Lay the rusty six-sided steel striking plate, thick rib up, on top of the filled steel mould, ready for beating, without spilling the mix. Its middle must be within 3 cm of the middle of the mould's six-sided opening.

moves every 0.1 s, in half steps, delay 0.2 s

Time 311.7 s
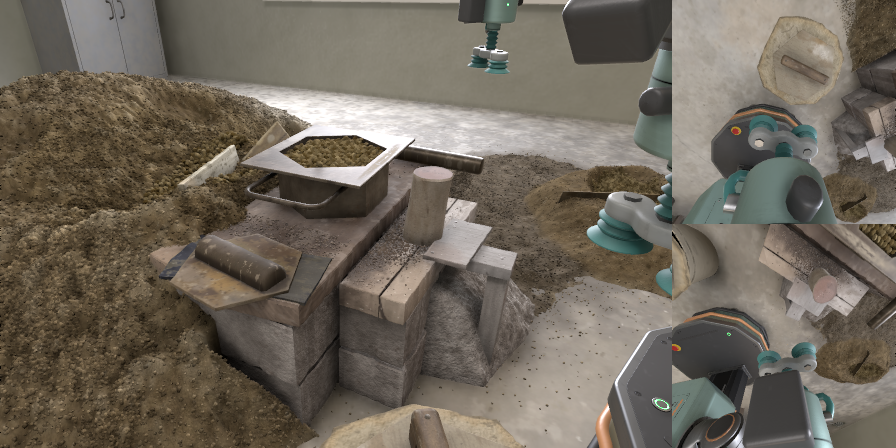C529 R554531417500600499475501597040e590444358 L543534301501600500476500597040e600451258

hold
R492502498
R480506496500498500500 L500500500
R460514492500494502500
R438522491500490502500
R416530487500488502500
R402536485502486504500
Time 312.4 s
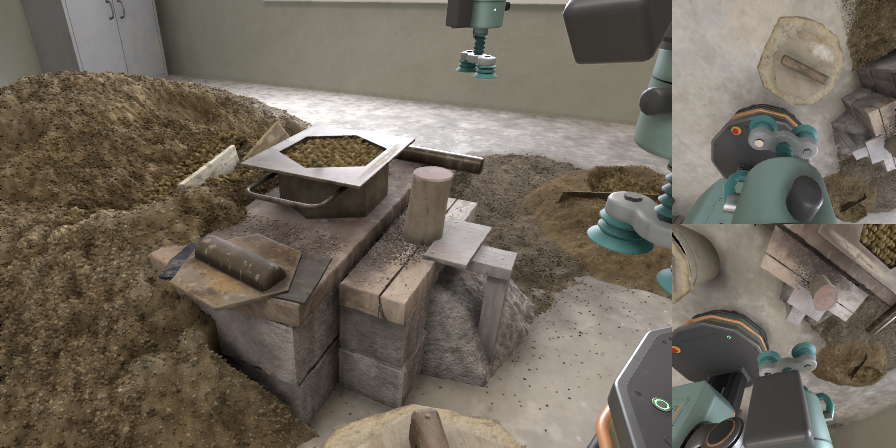C529 R546533416500600499472500596040e586445360 L543534301501600500477500597040e600451258

R396540483502484506500
R396540483500482506500
R396544483500480506500
R396546483502478506500
R396546481502478506500e436550517
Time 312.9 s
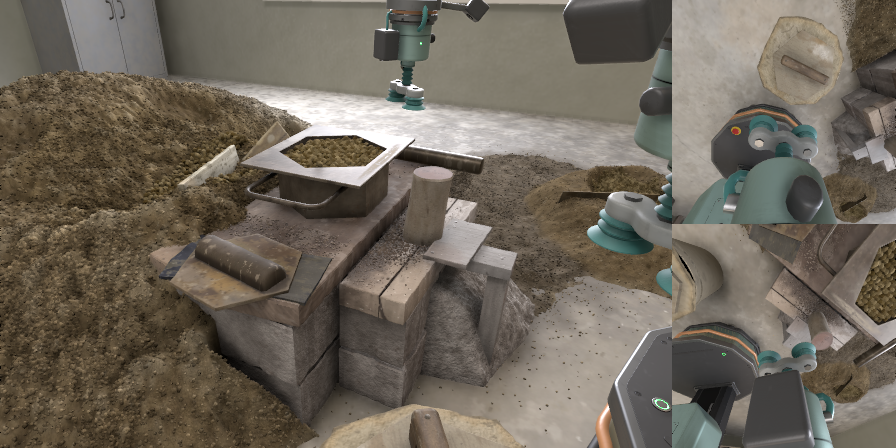C529 R520544412497600500458499591040e570453366 L543534301501600500477500597040e600451258

R396548483500478506500e438554519
R398550483500476508500
R400552483502476508500
R400554483502476506500
R402556485502478506500
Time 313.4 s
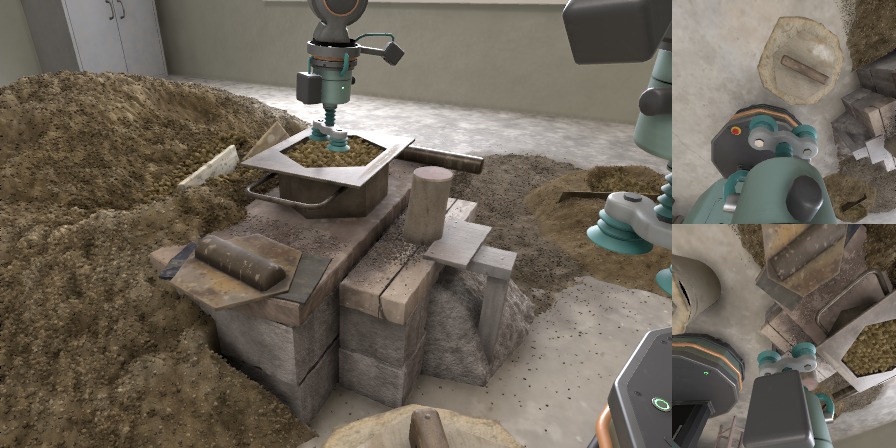C529 R493557407492600500440496580040e554467372 L543534301501600500477500597040e601451258

R404560485500478506500
R406562485500480508500
R408568485500482506500
R410572485502484506500
R420574487502486506500
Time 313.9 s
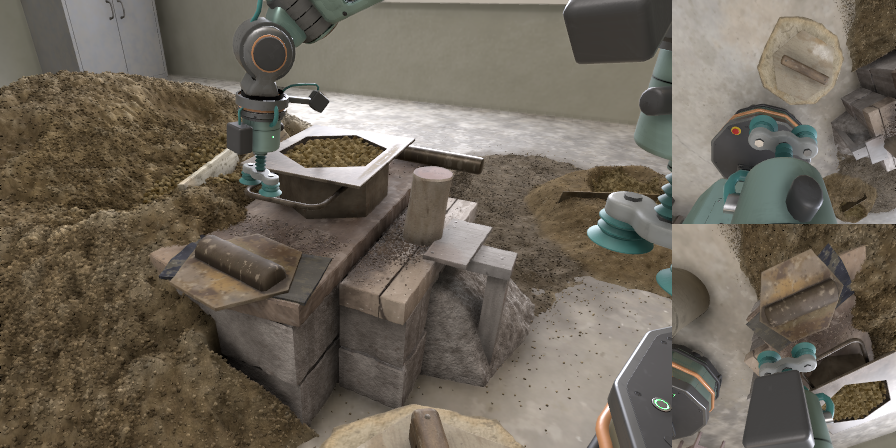C529 R469573403489599498427493568040e541488381 L543534301501600500477500597040e601451258

R432574489500488504500
R448568492500492504500
R464562496
R478546496
R490532498
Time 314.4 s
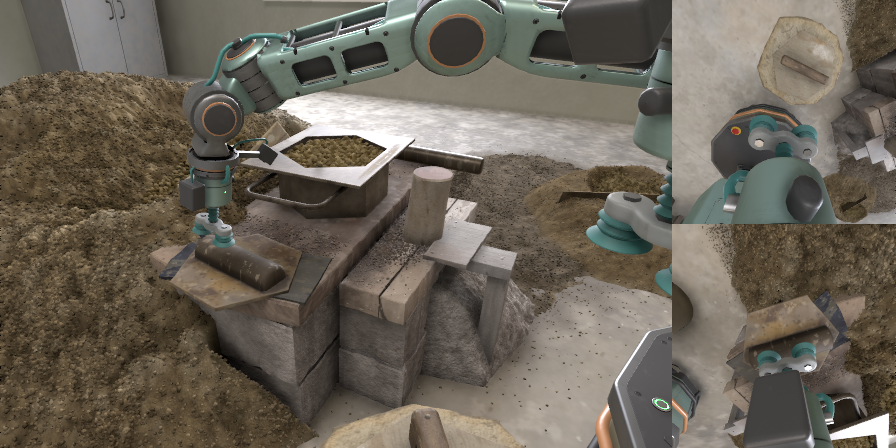C529 R453591401487599498421491561040e534516392 L543534301501600500477500597040e601451258

R496518500
hold
hold
hold
R500500500
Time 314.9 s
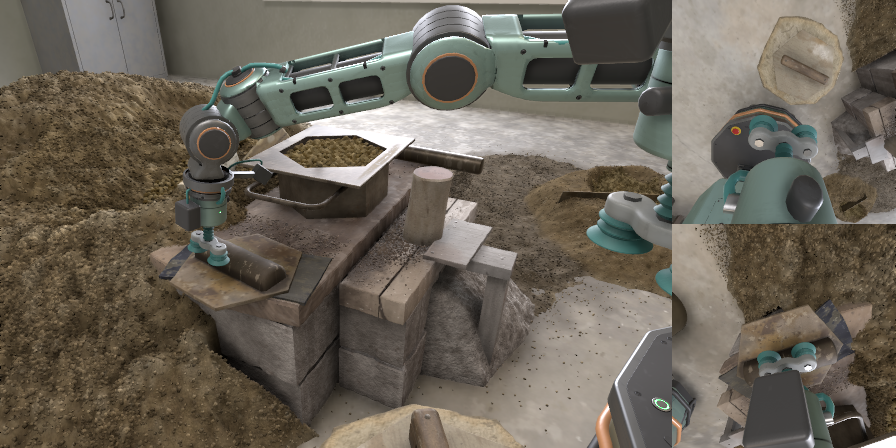C529 R451596401486599498421490561040e534522393 L543534301501600500477500597040e600451258

R500508500
R502518502500500500460
R502532504502500500500
R502542504
R500544502
R500540502
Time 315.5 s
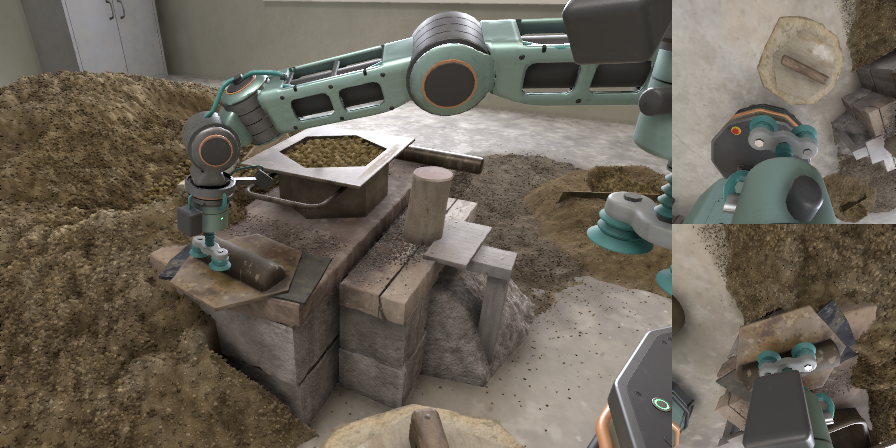C529 R452601401486599499421489561000e534527393 L543534301501600500477500597040e600451258

R500532502
R500524500
R498516500
R498510500
hold
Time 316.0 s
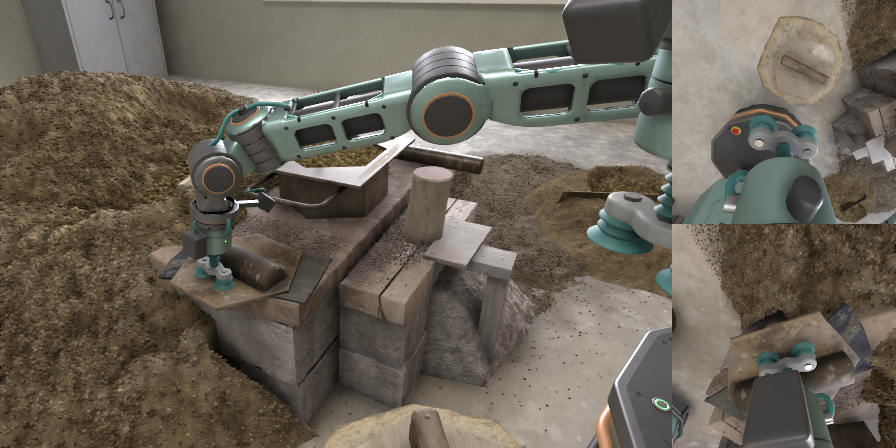C529 R452609401486599499421490561000e535535394 L543534301501600500477500597040e600451258

hold
R498498500
R500486502498500504500e498478502
R500472504494500506500e496456502
R502458506490500510500e496438500
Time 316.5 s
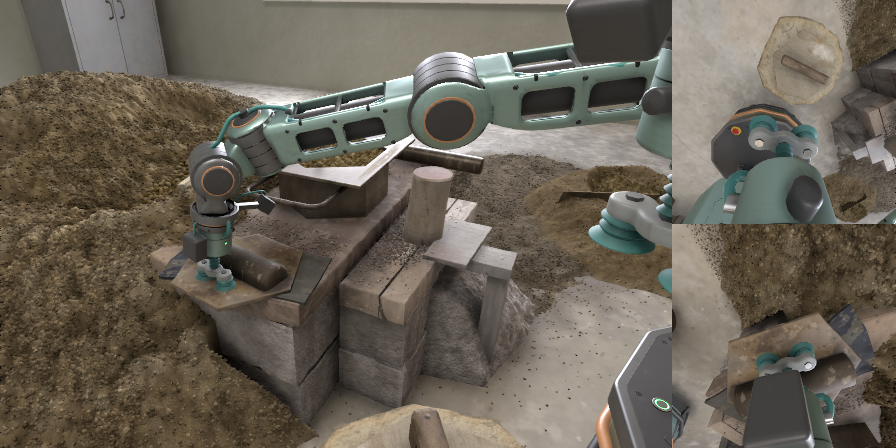C529 R452609401486599499421490561000e535534394 L543534301501600500477500597040e600451258

R502444508482500516500e498420502
R504436512478500520500
R508422516476500522500
R512422518474500522500
R514428520472500524500
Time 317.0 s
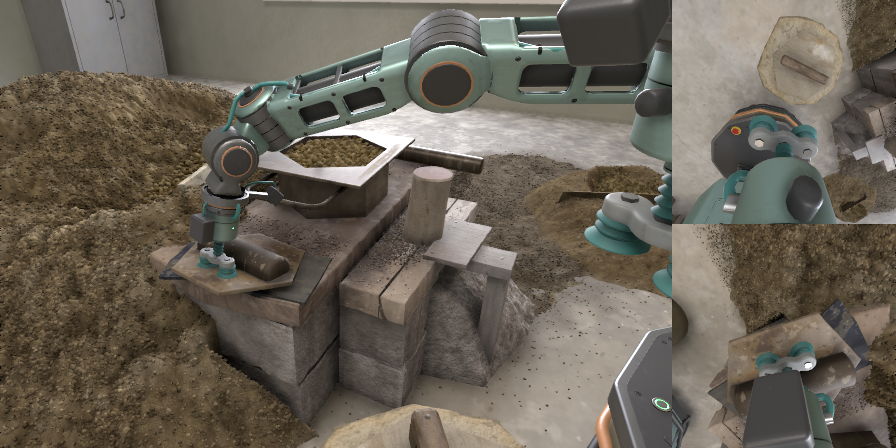C529 R453602403475595484423490563000e535517396 L543534301501600500477500597040e600451258

R514438522472500524500
R516442526472500524500
R518444528472500524500
R520446528472500524500
R520448528474498522500
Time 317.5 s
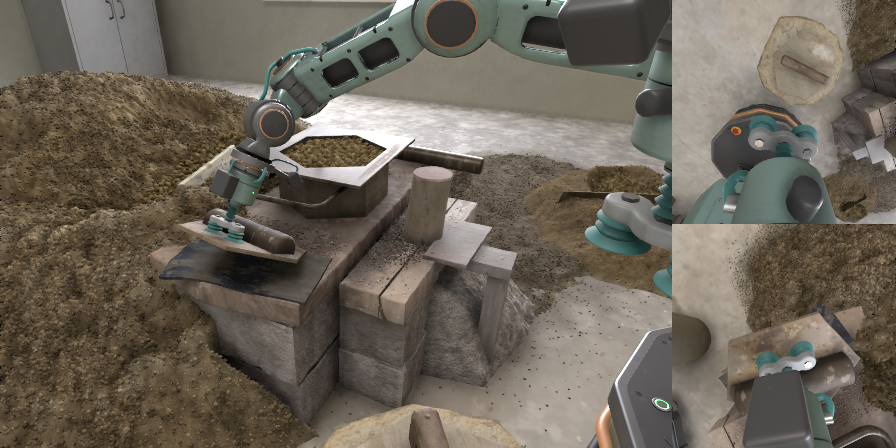C529 R457589408456580459425492566000e539506407 L543534301501600500477500597040e600451258

R518446522478498520500
R512438514482500518500
R502418496486500514500
R494396480492500508500
R494378478496500504500
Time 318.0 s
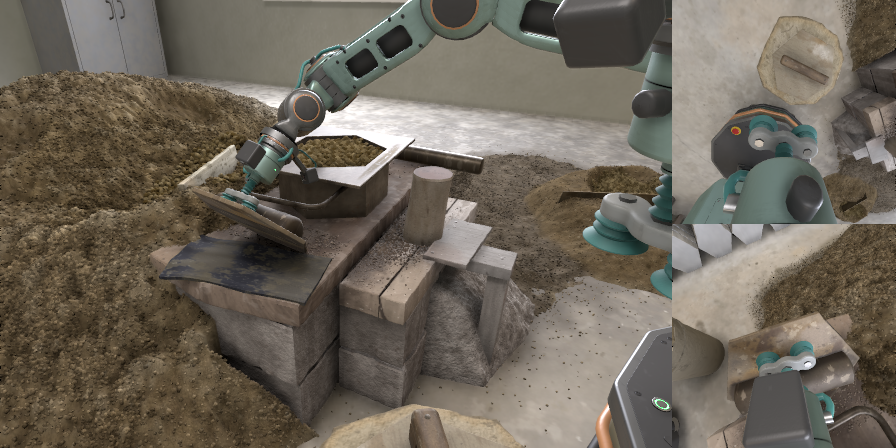C529 R461579414443560443426494568000e544503418 L543534301501600500477501597040e600451258

R500368490500502504500
R516374520
R530388548504502500500
R545412572504504498500
R551428586
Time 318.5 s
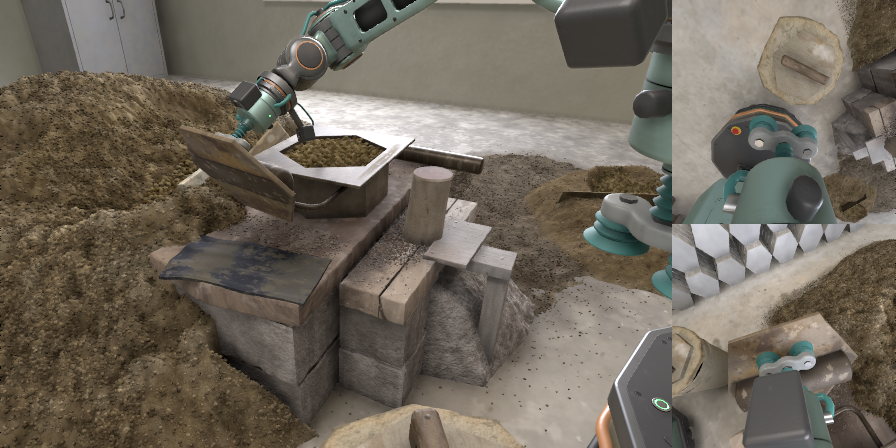C529 R461552413440554441427495568000e551487419 L543534301501600500476501597040e600451258

R557444593506504500500
R557454597506506500500
R559464597e551492556
R559470599504504498500e553504562
R561478601504506498500e559508565
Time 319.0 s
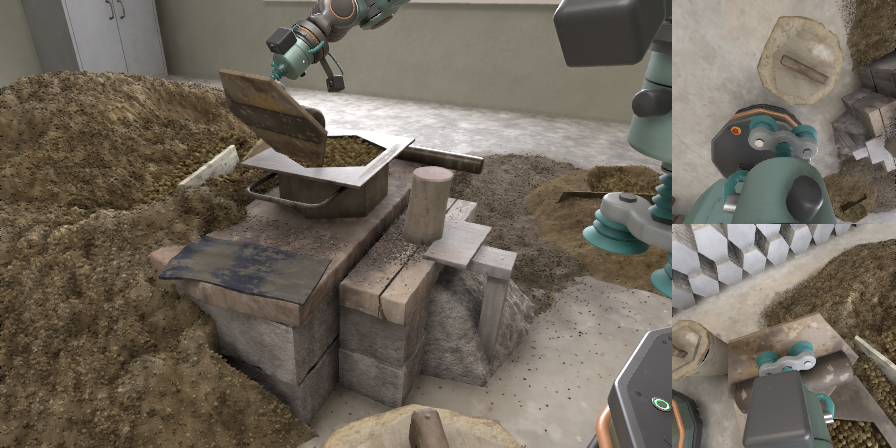C529 R474540436438554443430495571000e563482433 L543534301501600500477501597040e600451258

R561482599e557516561
R561484597506504498500e551526556
R561488597506506498500e544534552
R559494599506506498500e546548554
R559496597504506498500e546562554
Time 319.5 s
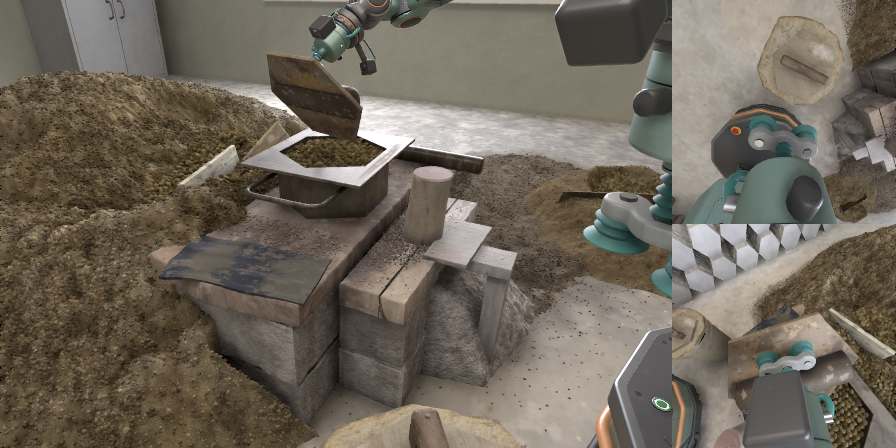C529 R489539462436554445432495573000e577490450 L543534301501600500477501597040e601451258

R555502594504506498500e544572548
R551506584e540574540
R541506570506504498500e528566524
R530506554504506498500e518548516
R520504534e510526508
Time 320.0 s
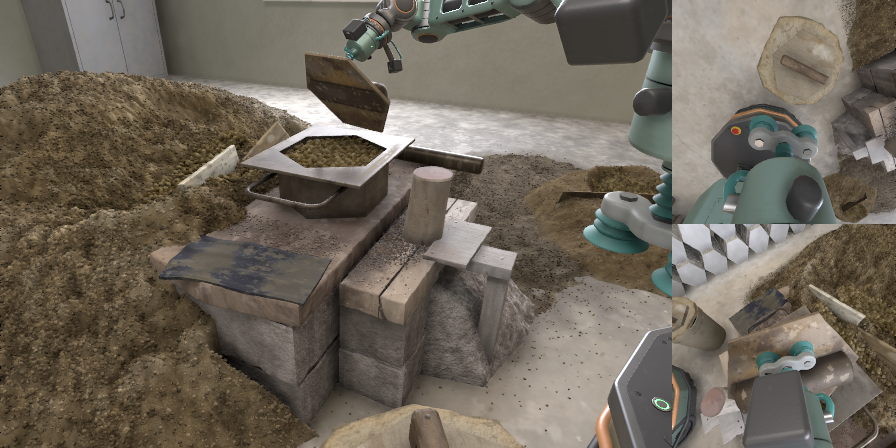C529 R502544485435554447434495575000e589510462 L543534301501600500477501597040e600451258

R512500520
R506492508
hold
R502482500
hold
